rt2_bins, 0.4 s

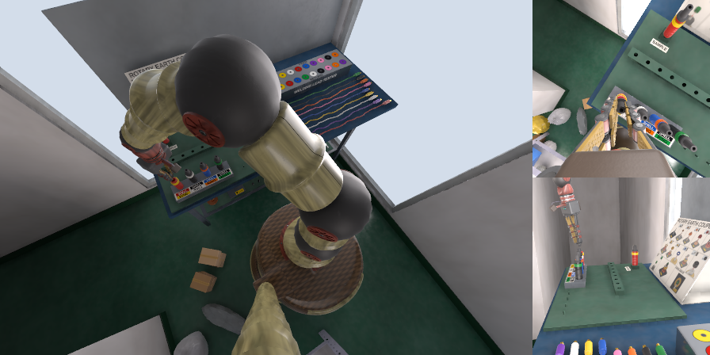R 504 333 1039, 17 11 -98, 57 -82 0, 14. Camera 29 166 1736, 36 -20 -91, -48 -88 0

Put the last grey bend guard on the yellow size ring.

0 128 128 125 127 127 128 242
